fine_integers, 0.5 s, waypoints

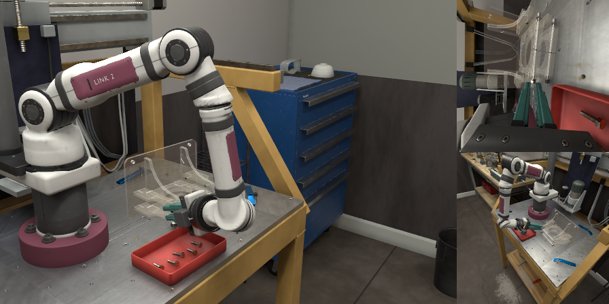R 172 -129 45, 27 89 -37, -4 -37 -93, 10. Camera -449 -737 483, 76 56 -33, 59 -81 1
17207,-12892,4479,-19471,2202,-2378,980

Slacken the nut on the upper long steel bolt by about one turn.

17118,-12796,4620,-23064,2025,-2531,1
